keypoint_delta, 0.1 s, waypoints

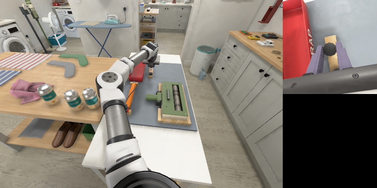R 73 441 782, 8 79 61, 99 0 -13, 25. Base. Camera 514, 0 68 73, 100 0 0

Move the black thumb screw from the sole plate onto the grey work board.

R500512500523500498473500505 B500500500
